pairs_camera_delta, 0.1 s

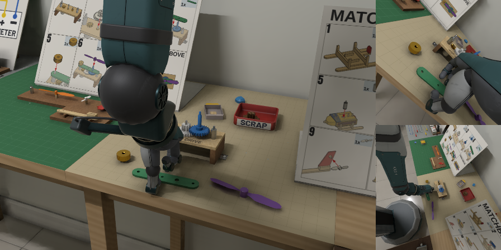R -42 94 617, 0 89 46, 32 -43 84, 19, tips 17 23 106, 17 71 107, 6 44 74. Base. Camera 364, 2 -89 -46

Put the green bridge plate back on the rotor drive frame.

position x=+0 y=+0 z=+0 grip=-3 thumb thumb_x=+1 thumb_y=+4 thumb_z=+0 index index_x=+1 index_y=-4 index_z=+0 middle middle_x=+0 middle_y=+0 middle_z=+0
